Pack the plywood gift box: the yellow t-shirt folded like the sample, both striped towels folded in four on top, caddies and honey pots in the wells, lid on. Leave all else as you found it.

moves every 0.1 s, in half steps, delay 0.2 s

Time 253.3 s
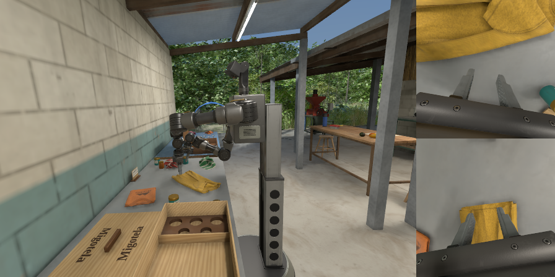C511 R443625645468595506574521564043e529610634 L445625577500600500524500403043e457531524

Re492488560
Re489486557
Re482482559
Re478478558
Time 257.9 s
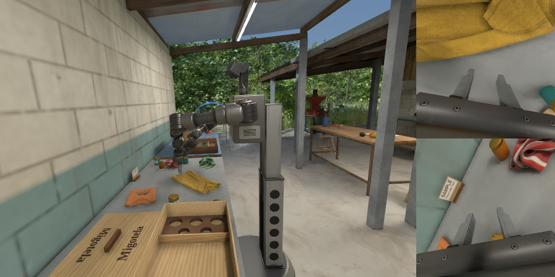C511 R423621647427567514558548566043e500555698 L445625577500600500524500403043e457531524

R527510513460534472500e476450500
R525504508460540472500e476452498
R524498506462544472500e476450498
R524492504465546471500e476452496
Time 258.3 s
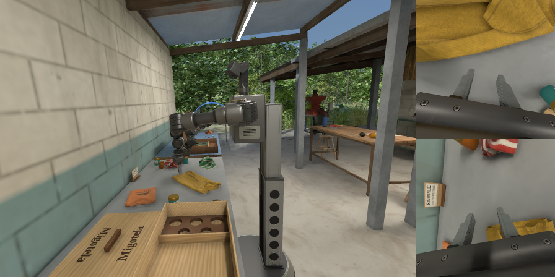C511 R429626650442581507575551542043e497547700 L445625577500600500524500403043e457531524

R522486504467546471500e478452494
R522482506471548471500e481456492
R523478508477548472500e482454494
R523476508481548472500e483456492
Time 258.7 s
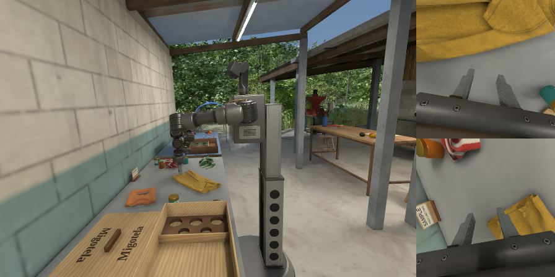C511 R434625651459591500591541505043e493537700 L445625577500600500524500403043e457531524

R523474508482546474500e487462493
R521476510486544477500e490466495
R521476512490540477500e490466495
R519476512492538479500e489468493
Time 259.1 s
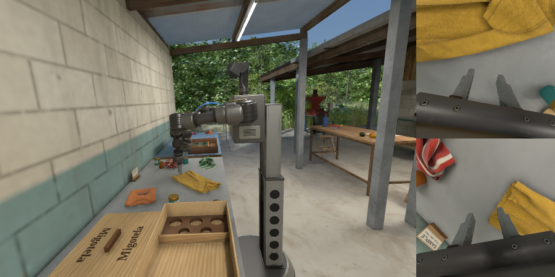C511 R439620653478597496592520467043e490528699 L445625577500600500524500403043e458531524

R517476508494532481500e492472495
R515478507495528485500e494478497 L500498498
R513482507497524488500e496482498
R512486505499520490500e494488497
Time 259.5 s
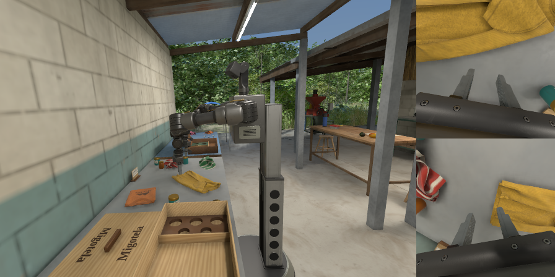C511 R442615655490599495583506445043e489522698 L445625577500600500524500403043e457531524

R508490503499514494500e496490500
R504496502500508496500
hold
R502500500
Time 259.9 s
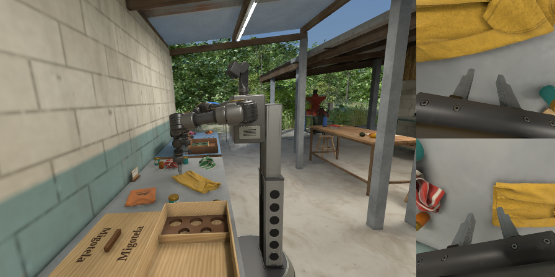C511 R444613656495600495576501436043e489520698 L445625577500600500524500403043e457531523

hold
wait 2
R498500498
R496500496 L500500496500498500500 B500500499
B500500497
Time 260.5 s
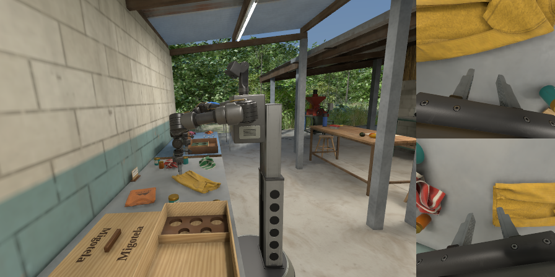C511 R444613657495600495576500435043e489520697 L445625577500600500524500403043e457531523

R498498496500498500500 L498500496 B500500495
R499498494 L498500496 B500500493
R495500491 L499500492500498502500 B500500491
R491500489500498500500 L501500488 B500500489
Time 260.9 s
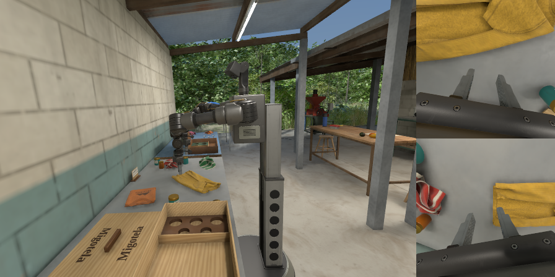C511 R445612657496600495575500434043e489520698 L445625578500600500524500403043e457531524

R489500485500496500500 L500498484500496500500 B500500488
R486498481500496500500 L498498482500496500500 B500500487
R484500476500496500500 L496500478500494500500 B500500485
R482500476500494500500 L496500476500494500500 B500500484
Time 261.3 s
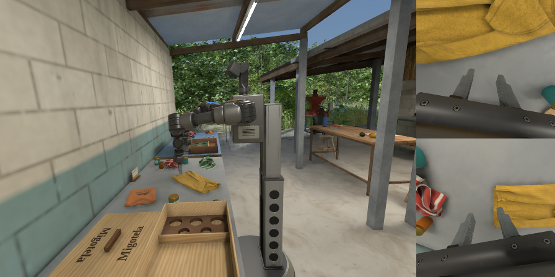C511 R446612659496600495575500433043e492520698 L446625579500600500523500403043e455531525

R480500474500492500500 L497500472500494500500 B500500483
R477498470500492500500 L499500472500494500500 B500500481
R475500466500494500500 L497500468500492500500 B500500480
R475500466500494500500 L497500466500492500500 B500500479
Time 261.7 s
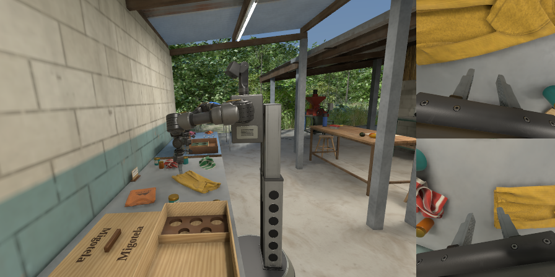C511 R447613660496600495574500433043e493520698 L446625580500600500522500402043e452531526

R473500463500492500500 L496500461500492500500 B500500479
R472498461500490502500 L496500459500492500500 B500500478
R470500459500490502500 L496500457498490500500 B500500477
R468500457500490500500e464498460 L494500457498490500500 B500500475
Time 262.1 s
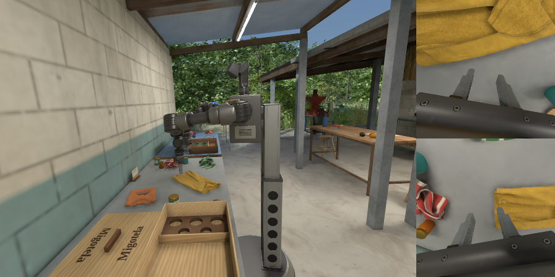C511 R447612661496600495573500432043e496521696 L446625581499600500521500402043e447531526

R468500457500490500500e464494458 L496500457500490498500 B500500475
R466500457500490500500 L494500455500490498500 B500500475
R464498454500490500500 L494498453500490500500 B500500475
R465500450500488500500 L496500453500488500500 B500500475
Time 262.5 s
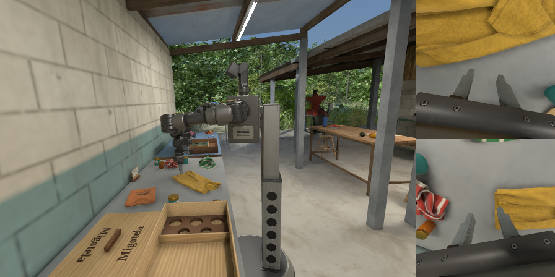C511 R448613661495600495573500432043e499520694 L446625582500600500521500402043e443532527

R465498450500488500500 L494500453500488500500 B500500475
R464500452500490500500 L495500451500488500500 B500500475
R464500452500490500500 L495500451500490500500 B500500475
R464500452500490502500 L494500453500490500500 B500500475
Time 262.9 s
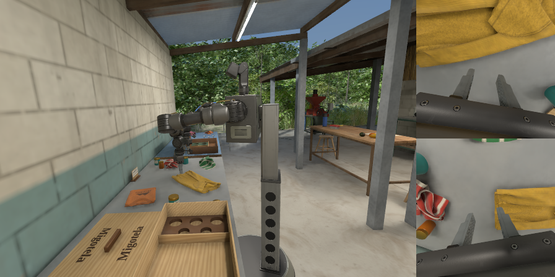C511 R448612661496600495573500432043e501521690 L446625582500600500521500402043e438532528

R464498452500488502500 L494500453500490500500 B500500475
R464500452500488500500 L494500453500488500500e492492455 B500500476
R466500453500490500500 L496500453500488500500 B500500478
R466500453500490500500 L494500453500490500500 B500500479
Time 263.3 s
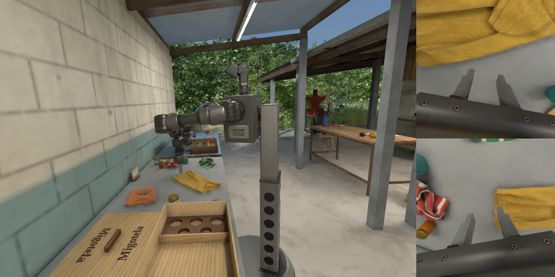C511 R448612661495600495573500432043e503521686 L446625582500600500521500402043e434532528

R466500455500490500500 L494500455500490500500 B500500479
R468500459500490500500 L494500457500490500500 B500500480
R472500461500490500500 L496500459498492500500 B500500481
R473500463500492502500 L498500462498492500500 B500500482
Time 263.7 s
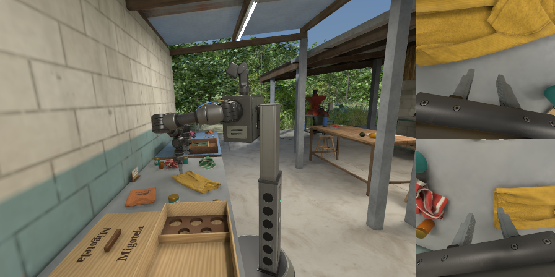C511 R447613660496600495574500432043e504522680 L446625581500600500522500402043e430531528

R473500463500492502500 L497500466500492500500 B500500484
R475500466500492500500 L497500466500492500500 B500500485
R475498467500492500500 L497498468500492500500 B500500487
R479498470500494500500 L497500470500492500500 B500500488
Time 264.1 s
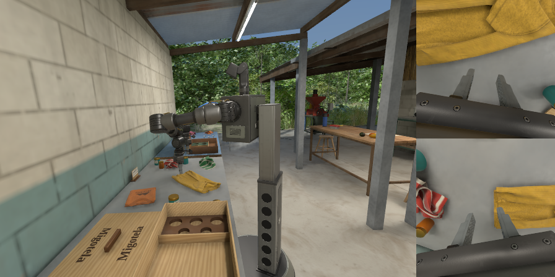C511 R446613659495600495574500433043e505522676 L446625580499600500522500402043e428531528

R480500474500494500500 L496500474500494500500 B500500490
R484500476500494500500 L498500478500496500500 B500500492
R484500478 L498500480500496500500 B500500493
R488498483500496500500 L500500482500496500500 B500500495
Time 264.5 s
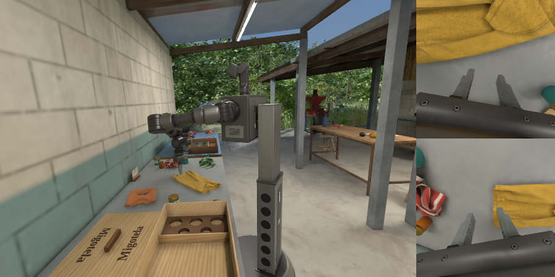C511 R445613658496600495575500434043e505523671 L445625579499600500524500403043e426531527

R491500487 L499500486500496500500 B500500497
R493500489 L499500490
R493500491500498500500 L499500492500498500500
R495500493 L499500494
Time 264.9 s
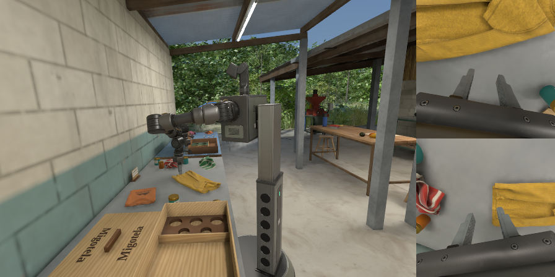C511 R444612656496600495576500435043e504523668 L445625577499600500525500403043e425531526

R496500496 L501498494
hold
hold
L500500502
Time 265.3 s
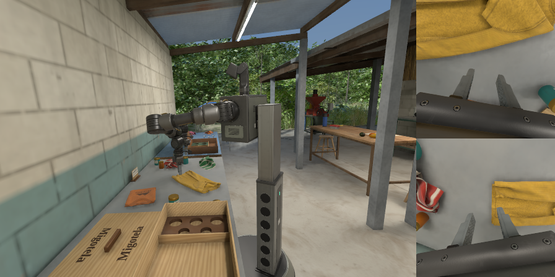C511 R443613655496600495576500435043e504523666 L445625576500600500525500403043e425531525

hold
hold
hold
R504506498500502500500 L493502515500496500500
